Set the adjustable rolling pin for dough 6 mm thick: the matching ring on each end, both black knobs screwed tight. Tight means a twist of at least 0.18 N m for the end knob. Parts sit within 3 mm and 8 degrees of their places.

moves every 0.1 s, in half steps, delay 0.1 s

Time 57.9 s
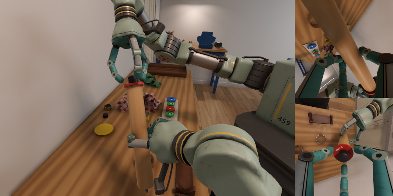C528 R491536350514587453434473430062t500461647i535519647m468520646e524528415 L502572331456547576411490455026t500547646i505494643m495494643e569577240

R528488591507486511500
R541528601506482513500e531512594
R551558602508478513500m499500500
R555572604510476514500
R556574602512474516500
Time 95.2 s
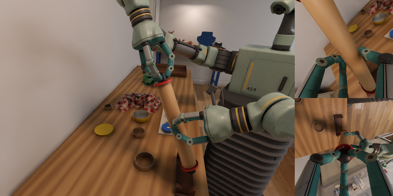C528 R510538355535589470561454436020t500484646i518509646m485509645e508521432 L523572339421547540550510586026t500547646i505494643m495494643e636555296

R504496501549622459500
R504496501547622458500t500512494i483491491m513492493
R504496501543610463500t500504498i494497497m505497498
R504496501537594470500t500499500i501500500m499500500
R506496502525562481500t500498500i501501500m498501500
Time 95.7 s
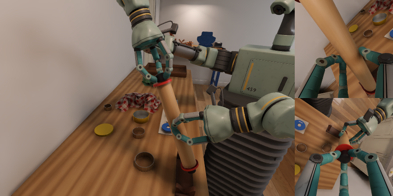C528 R510538355535589470477477405021t500483646i518509646m485509646e508524430 L523572339421547540550509586026t500547646i504494643m495494644e636555296

Rt500497500i502502500m497501500
Rt500496500i502502500m496502500
Rt500493500i504503500m496502500
Ri502502500m496502500
Rm497501501
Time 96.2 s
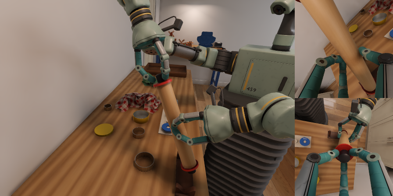C528 R510538356535589470444494417030t500478646i521511647m481511646e508525429 L523572339421547540550509586026t500547646i504494643m495494644e636555296

R504498499494486505500
R504498499486462512500
R504498501474434523500
R504496501462408532500
R504496501457390537500
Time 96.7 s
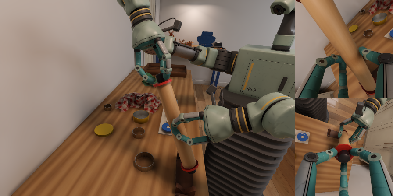C528 R510538355535589470459486410037t500473646i523513647m477513647e508524429 L523572339421547540550510586026t500547646i504494643m495494644e636555296

R504496501454380540500
R504498501451378541500
R504498501451376541500
R506496502451376543500
R506496500451376543500
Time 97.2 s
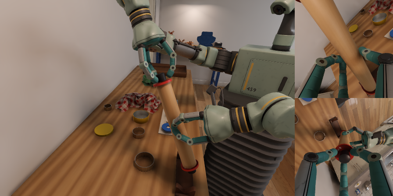C528 R510538356535589470532458415037t500473646i523513647m477513647e508522431 L523572339421547540550510586026t500547646i504494643m495494644e636555296

R506498500451376543500
R504498499451376541500
R504496501451376541500
R504496501451378541500
R504496501451378543500
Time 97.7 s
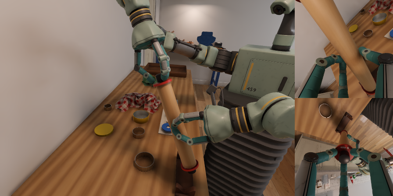C528 R510538355535589470593462498037t500473646i523513647m477513647e509519432 L523572339421547540550510586026t500547646i504494643m495494644e636555296

R504496501451378543500
R504498501451376543500
R506498502451376543500
R504498501451376543500
R504496501451376543500
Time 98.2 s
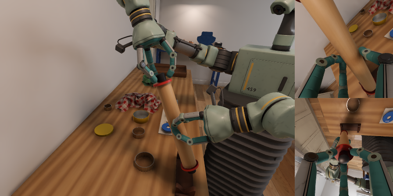C528 R510538355535589470563502578037t500473646i523513647m477513647e509518433 L523572339421547540550510586026t500547646i504494643m495494644e636555296

R504496501453376542500
R504496501453376542500
R504498499451378541500
R506498500451376541500
R506498502451376543500t500507501i495498500m505498500
